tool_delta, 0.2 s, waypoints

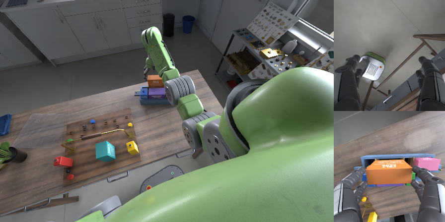R -70 596 598, 0 100 2, 100 0 2, 103, tips 18 -60 148, 18 59 148, -18 59 148, -18 -60 148. L -532 658 -338, 0 100 0, -84 0 55, 126, tips 18 74 147, 18 -74 147, -18 -74 147, -18 74 147. Base. Head -30 60. Camera 782, 0 87 50, 100 0 0

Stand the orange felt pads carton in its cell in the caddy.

R500500514500499500486t500506501i500490501m500489501r500511501 L500500500 B500500500
